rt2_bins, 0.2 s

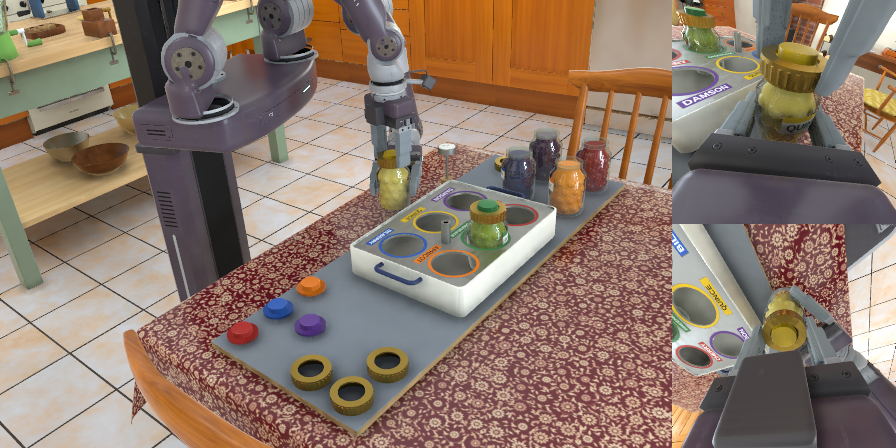R 392 -67 142, 0 -1 -100, -86 52 -1, 58. L 393 -73 76, 17 -97 -17, -98 -17 1, 69. Base. Camera 796 -1200 660, -38 79 -48, 92 38 -10

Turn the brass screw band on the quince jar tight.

0 128 128 128 129 128 64 67 128 128 128 128 128 128 98 128 128 128
